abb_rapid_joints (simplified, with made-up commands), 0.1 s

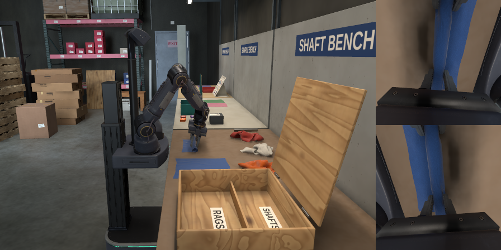R joints -17 36 9 112 -22 55 -46, 345 -66 827, -22 -1 -98, 98 0 -22, 25. L joints -16 35 8 113 -21 54 -49, 345 78 826, -22 -1 -97, -97 0 22, 26. Torso joints 435. Base. Camera 295 -1817 1374, 1 97 -23, 100 -1 -1
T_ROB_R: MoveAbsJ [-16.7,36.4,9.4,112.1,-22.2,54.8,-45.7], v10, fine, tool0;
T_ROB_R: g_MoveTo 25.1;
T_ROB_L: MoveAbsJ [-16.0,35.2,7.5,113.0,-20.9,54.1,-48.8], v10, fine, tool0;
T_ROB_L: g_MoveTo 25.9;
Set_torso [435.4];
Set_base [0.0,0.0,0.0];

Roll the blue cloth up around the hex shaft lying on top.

T_ROB_R: MoveAbsJ [-21.3,32.3,7.0,118.9,-28.2,45.9,-38.7], v300, fine, tool0;
T_ROB_R: g_MoveTo 0.0;
T_ROB_L: MoveAbsJ [-21.3,31.0,4.8,119.8,-27.2,45.4,-40.7], v300, fine, tool0;
T_ROB_L: g_MoveTo 0.2;
Set_base [0.0,0.1,0.0];
